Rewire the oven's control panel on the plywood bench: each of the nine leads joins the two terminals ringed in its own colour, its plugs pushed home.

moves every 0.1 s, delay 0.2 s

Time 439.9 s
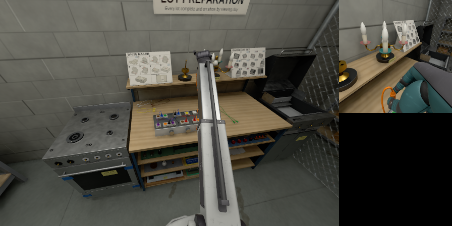C538 R558589490471582549586500551000t515540622i516563622m507533572r492529565l483530558e548558426

R496553517499500500500
R500553515
R502554513
R504554511
R508554509500499500500
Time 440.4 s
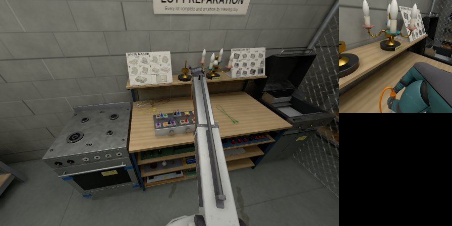C538 R556614499471583548586500551000t515540622i516563622m507533572r492529565l483530558e546578433

R511554507
R514553503
R517551498
R520546485
R520539471
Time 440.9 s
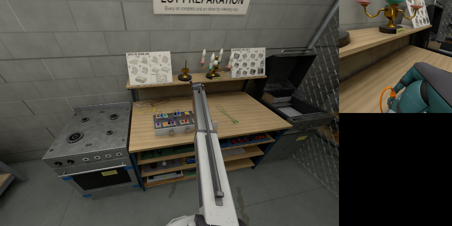C538 R562646502471583548586501551000t515540622i516563622m507533572r492529565l483530558e552608436

R518533460
R515529455
R514527453
R512527455
R509531465
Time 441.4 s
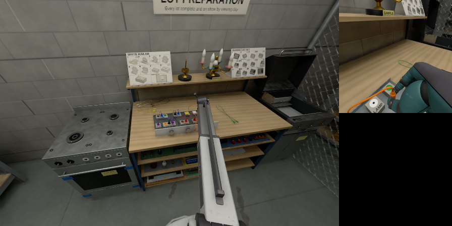C538 R572664481471583548586500551000t515540622i516563622m507533572r492529565l483530558e560624416

R506532477
R503528490
R501522497
R500512501
hold
